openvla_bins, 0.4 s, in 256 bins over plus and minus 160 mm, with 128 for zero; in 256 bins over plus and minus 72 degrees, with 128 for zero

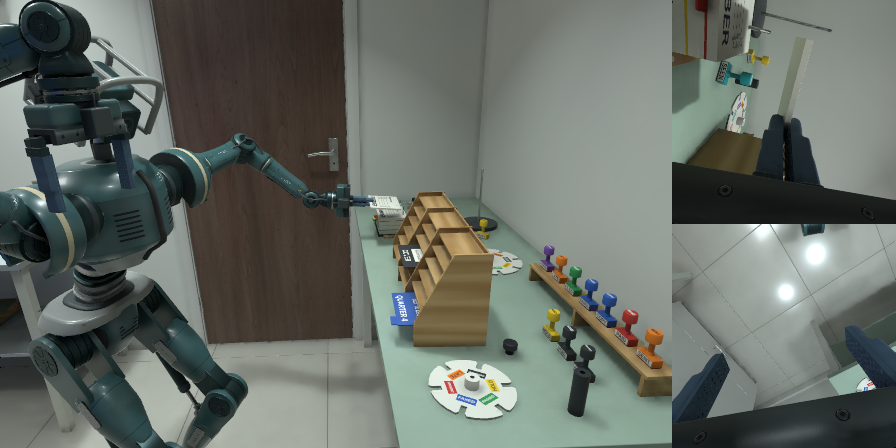R -339 -46 610, 4 94 33, 33 -33 88, 110. L 122 -79 1545, 100 5 0, 4 -94 -34, 4. Base. Camera 594, -4 -94 -33

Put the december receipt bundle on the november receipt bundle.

128 128 128 128 128 128 255 147 116 194 129 127 130 0 128 128 128
